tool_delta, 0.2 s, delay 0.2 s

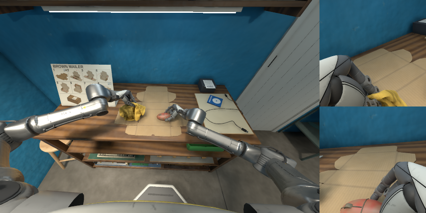R 44 583 455, -71 71 2, 2 0 100, 33, tips 13 14 134, 16 77 135, 7 48 68, -11 47 60. L -168 496 470, 41 91 -4, -24 7 -97, 0, tips 18 -46 134, 26 -59 137, 7 -53 137, -11 -51 131. Base. Head 3 47. Camera 1429, 0 74 68, 100 0 0

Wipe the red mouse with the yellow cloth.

R497500503500500500485t503535493i504473491m500500500r500499500 L562497574500500501500t502482493i495518493m498509495r500499501 B500500500
